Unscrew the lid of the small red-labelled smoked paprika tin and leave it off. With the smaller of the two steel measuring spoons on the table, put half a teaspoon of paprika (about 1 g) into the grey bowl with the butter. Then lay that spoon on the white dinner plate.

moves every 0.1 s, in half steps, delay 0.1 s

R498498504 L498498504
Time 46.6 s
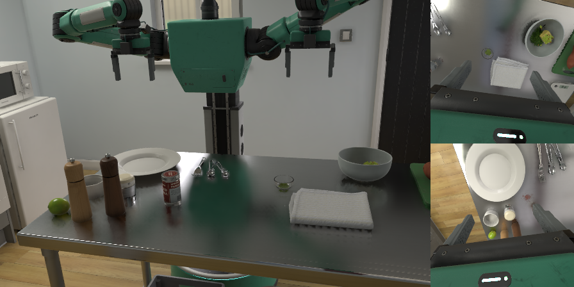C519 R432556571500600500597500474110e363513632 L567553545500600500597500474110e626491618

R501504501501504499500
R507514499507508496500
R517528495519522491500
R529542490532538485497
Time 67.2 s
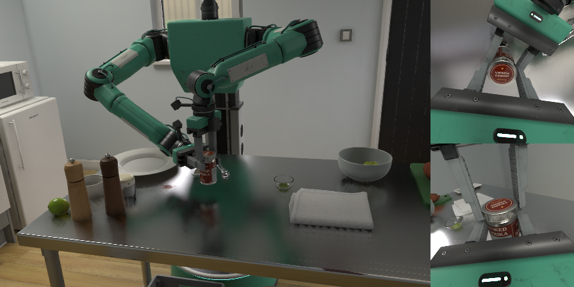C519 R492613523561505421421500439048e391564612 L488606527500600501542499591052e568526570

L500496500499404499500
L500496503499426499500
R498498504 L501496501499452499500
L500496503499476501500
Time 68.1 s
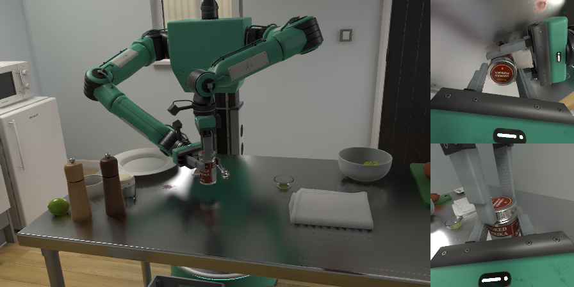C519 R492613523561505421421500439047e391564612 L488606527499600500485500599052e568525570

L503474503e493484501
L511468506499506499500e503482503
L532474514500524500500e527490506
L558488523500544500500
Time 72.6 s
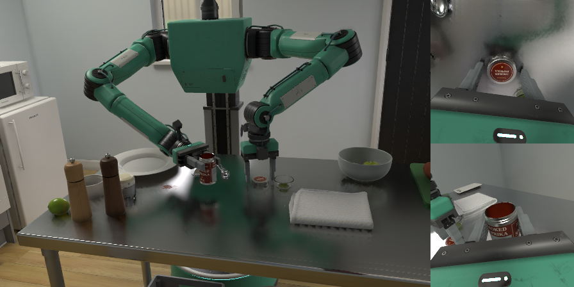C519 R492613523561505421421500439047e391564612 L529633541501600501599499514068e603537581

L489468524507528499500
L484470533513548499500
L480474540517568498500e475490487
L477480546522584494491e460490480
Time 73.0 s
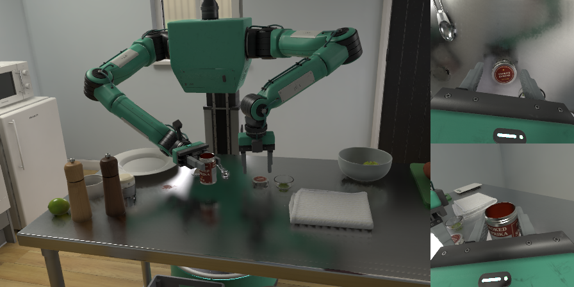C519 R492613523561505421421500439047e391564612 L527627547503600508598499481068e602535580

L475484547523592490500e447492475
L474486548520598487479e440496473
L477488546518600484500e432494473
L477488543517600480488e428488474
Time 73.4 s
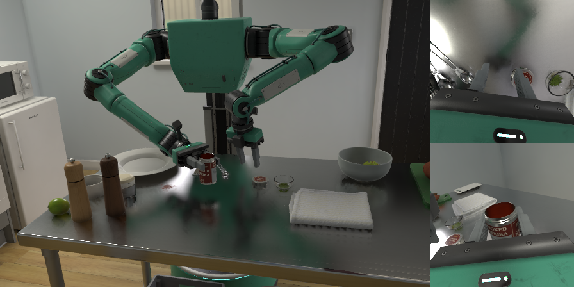C519 R492613523561505421421500439047e391564612 L522625556521597515563498423047e591533575

L477490540513598475500e421486475
L474492537507598475488e412484477
L471492534503598476500e417478483
L469494531498598474497e417480486
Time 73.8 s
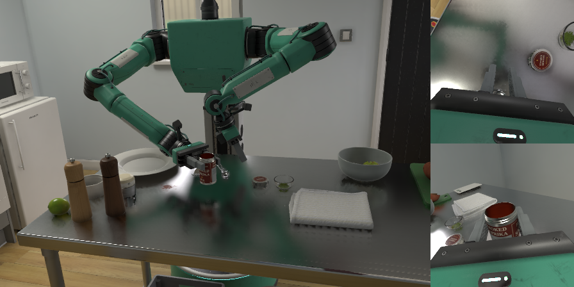C519 R492613523561505421421500439047e391564612 L517623563543590497496498400023e574529570

L466496528494598476500e416480490
L465496527490598477500e420478495
L462500526484598479500e425480498
L458500528481596482500e443506497
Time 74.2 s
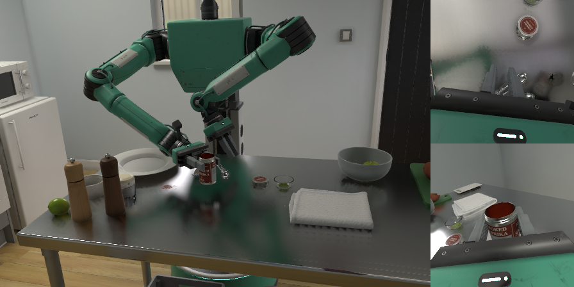C519 R491613523561505421421500439047e391564612 L509623568542581458431498428020e557524569

L456504526482584486500e455518498
L458510525485570489500e458514498
L466518520489550494500e473526497
L477526516493530498500e492546497
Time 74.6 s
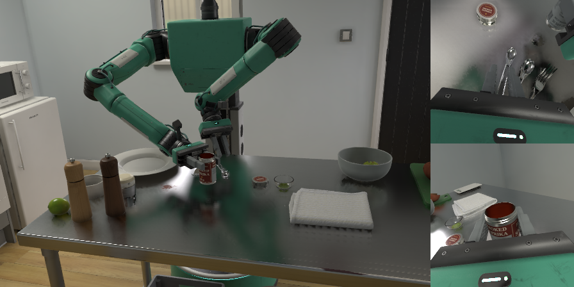C519 R491613523561505421421500439047e391564612 L501625573520572433404500472020e549528568

L490526509497512500500e502540496
L496518504e503526497
L499510501e501514499
Le500504500
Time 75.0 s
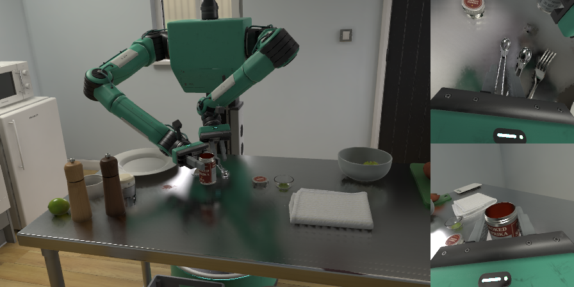C519 R491613523561505421421500439047e391564612 L499630574516571431403500477020e549535568

hold
hold
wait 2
L503498503
L504498502
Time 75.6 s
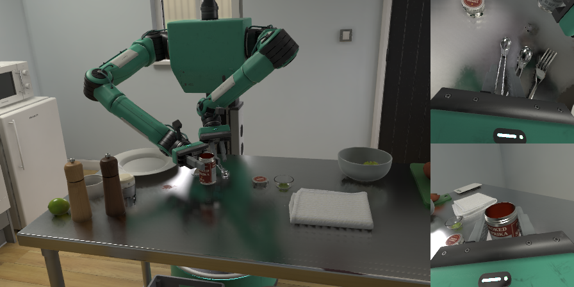C519 R491613523561505421421500439047e391564612 L499630574516571431403500477020e548534568

hold
hold
L500500503
hold
hold
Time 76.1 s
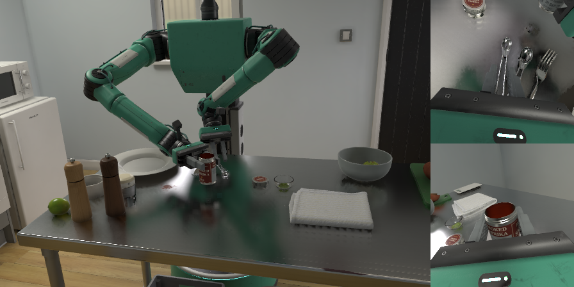C519 R491613523561505421421500439047e391564612 L499630574516571431403500477020e549534568

L499502501497502500500
L499506501
L499508501
L499508501
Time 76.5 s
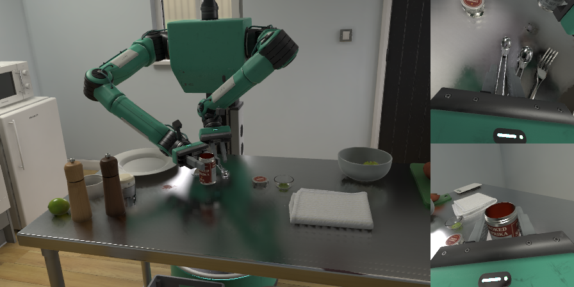C519 R491613523561505421421500439047e391564612 L499631574516570431402500478020e548535568

L500510503
L500510503
L501510501e511518498
L501510501e518530499
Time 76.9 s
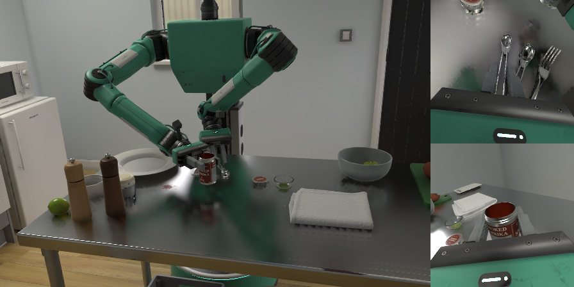C519 R491613523561505421421500439047e391564612 L499633574516570431402500478020e548537568

L501510501e520528498
L500512503e508524500
L500498503e497494500
hold
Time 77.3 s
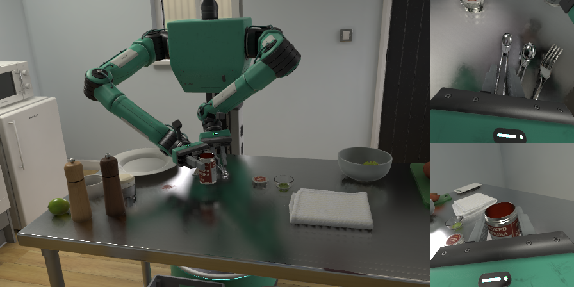C519 R492613523561505421421500439047e391564612 L499634574516569430402500478020e550541568

hold
hold
hold
hold
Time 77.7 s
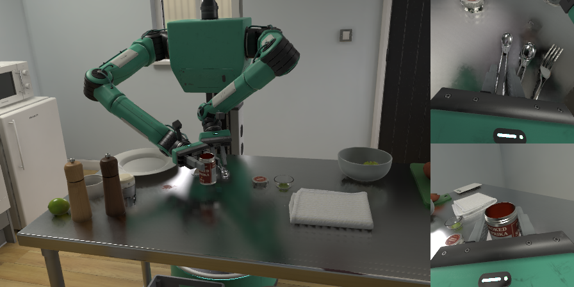C519 R492613523561505421421500439047e391564612 L499634574515570430402500478020e550540568

L500498503500500500480
hold
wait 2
L501496501
L501490501
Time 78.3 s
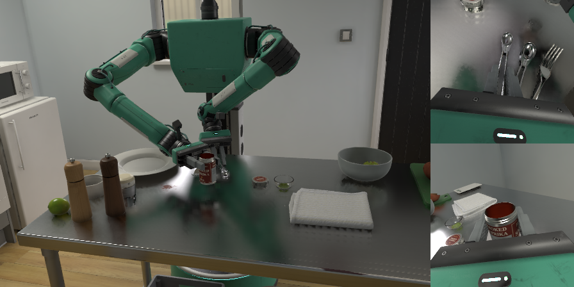C519 R491613523561505421421500439047e391564612 L499634574516570431402500478015e550540568

L500480503
L499468501
L499462501
L500464503
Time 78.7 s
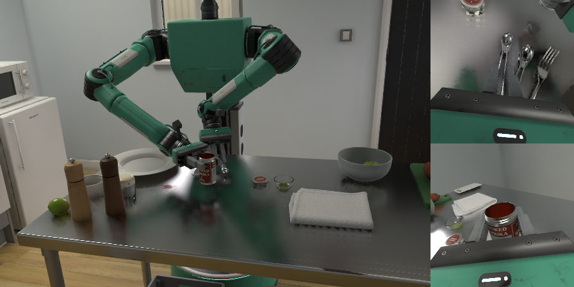C519 R491613523561505421421500439047e391564612 L499631574515570431402500478015e550537568

L503474503
L501486501
hold
hold
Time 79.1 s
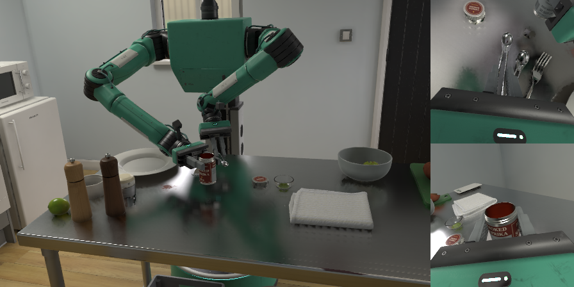C519 R491613523561505421421500439047e391564612 L499625574515570431402500478015e552534568

L499488496503502500500
L498476489506506500500
L498458480513516502500
L500446470518524502500
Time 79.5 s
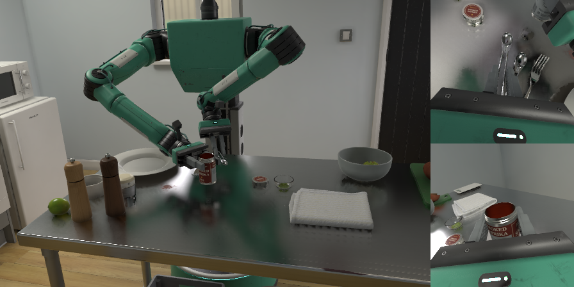C519 R491613523561505421421500439047e391564612 L499622572513572432402500481015e557528568

L506436465524530503500
R503496503497500503500 L512434465527534500500
R506490500490500507500 L516432464526536498500e620452537
R510486499482500510500 L520434463523536498500e616470541
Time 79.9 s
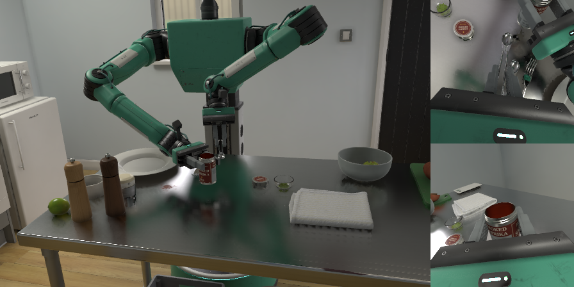C519 R492613523561505421421499439047e391564612 L500611565500582443400501500015e574516573

R517480498475500517500 L526436463521538497500e603470545
R521476497466500522500 L529434463519538497500
R523472495463500525500 L531434466514538495500
R524474497463498525500 L534438466512538495500
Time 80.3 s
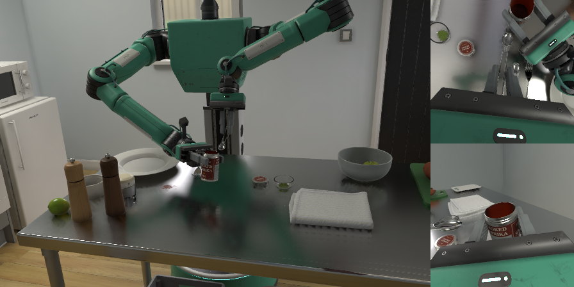C519 R495609522561497421423475441048e396562609 L506596556487590459405500530015e599507585

R524472497462498524500 L537446464509534495500
R523474498462498524500e530492486 L536454465506528497500
R521474500465500524500e530488486 L527472470503520497500
R519474497468500521500 L515490475500512497500
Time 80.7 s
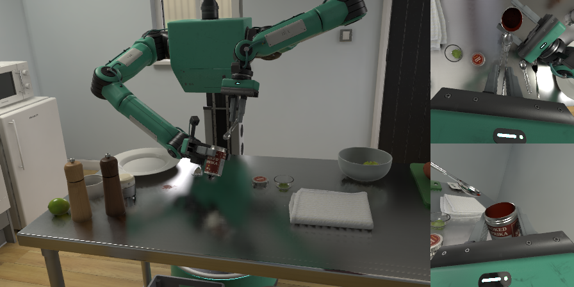C519 R501604521564487424431447451048e401560607 L514585549481593468414500551015e610507592

R514482501477500516500 L502504482
R507488502482500510500 L493510490
R504492502491500505500 L493506495
hold
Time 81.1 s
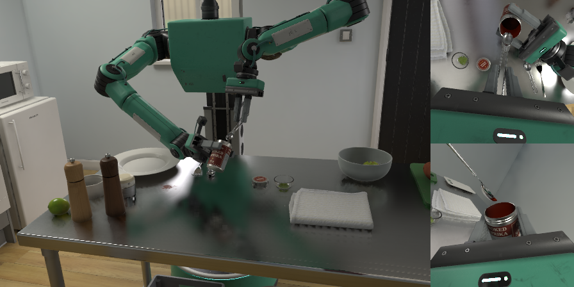C519 R504601520565482426437434460048e404560606 L515586545481593469416501554015e609507591

hold
R498496504
L498498504
hold
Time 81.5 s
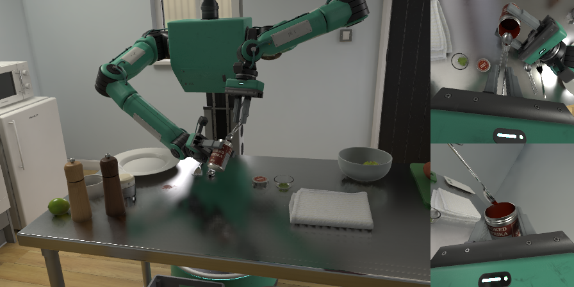C519 R504600520565482426437433461048e404560606 L515587545481593469416501554015e609507591

L496498504
R497496503
hold
R497496503
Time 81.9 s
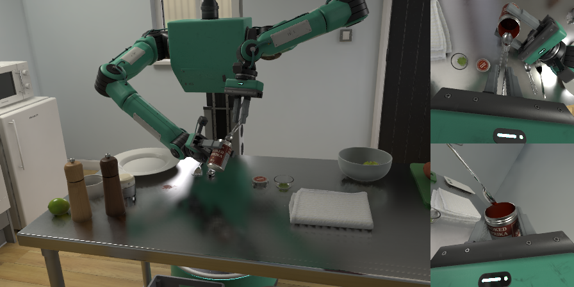C519 R504600520565482426437433461047e404560606 L514587545481593469416501554015e609507590

L498498504
hold
R498498504 L496498501503500497500
L494496497507500496500
L491496490516502491500
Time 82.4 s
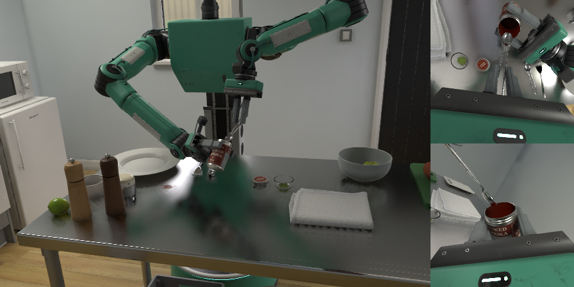C519 R504600520565482426437433461047e404559606 L514587544482594471416501554015e607507590

L487496482523502484500
L481498479526500481500e428488465
L478500479526500481500e425492465
L481504479522502486500
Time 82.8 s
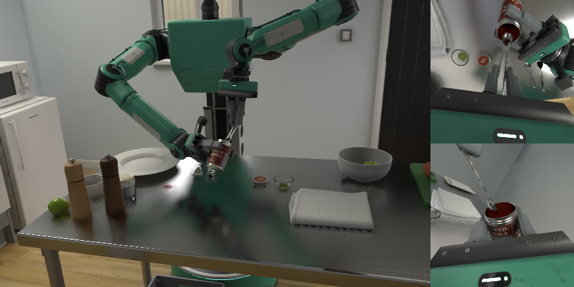C519 R503601520565482426437433461047e403560606 L511587540494599489416501554015e595505583

L483510481513502491500
L485518481509500495500
L485522481504500496500
L484524482503500497500
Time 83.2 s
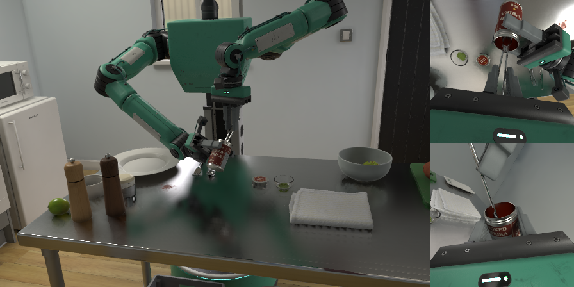C519 R504600520565482426437433461048e403560606 L507590535499600498417500555015e587508579

L484522482503500497500
L485516484
L487510485
L489498488501500499500e474504492
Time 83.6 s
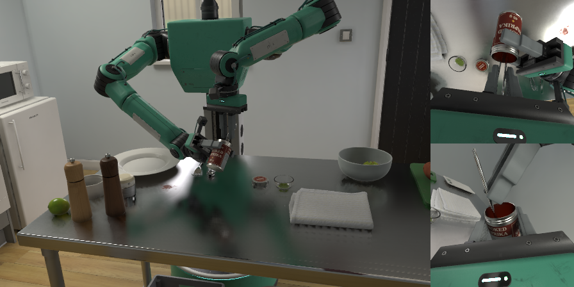C519 R503601520565482426437433461048e403560606 L505595531500600500417500555015e582511576

L492486494503500497500e472496493
L493474498509500492500
L497470500518500487500
L498468504523500484500
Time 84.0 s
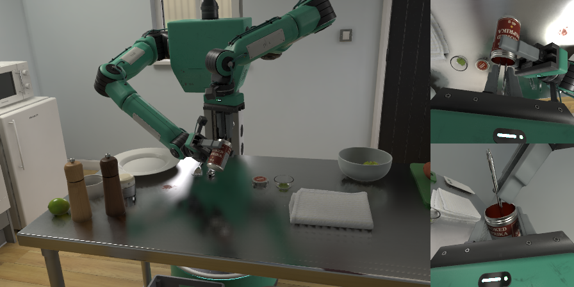C519 R504600520565482426437433461048e403559606 L504591529504600505417501555015e578510575

L500468506523500484500e457520485
L504468510519500485500e471522489
L509472516513500491500e483512494
L512474519
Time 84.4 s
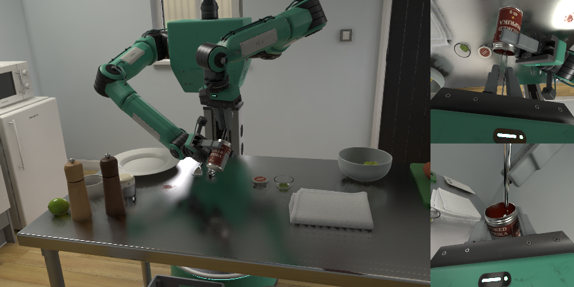C519 R503601520565482426437433461048e404560606 L504585530514597520417501555015e571512573

L513480523497500503500
L513488523488500508500
L513500523478500514500
L514506522471500518500
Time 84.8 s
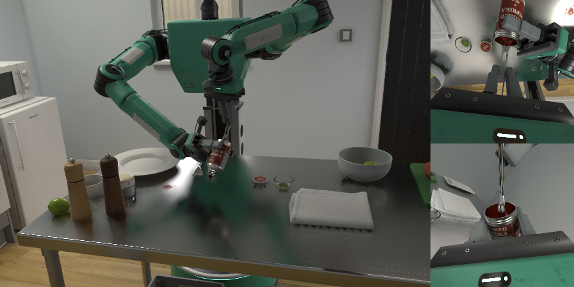C519 R503600520565482426437433461048e403560606 L507583535510599513417501555015e580509576

L514508522468500521500e575494526
L513508523468498524500e575496529
L512508522466498525500
L512508522466500522500
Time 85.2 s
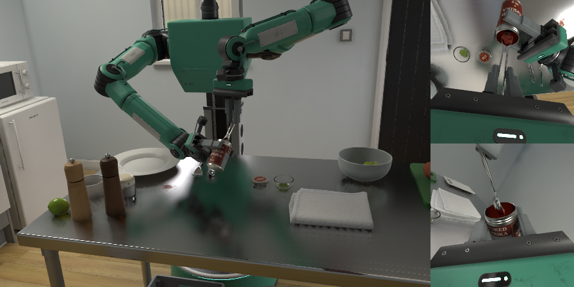C519 R504600520565482426437433461048e403559606 L510585539495600492416500555015e592508581

L512506522466500522500
L509504519474500519500
L505502514482500513500
L501500510490500507500
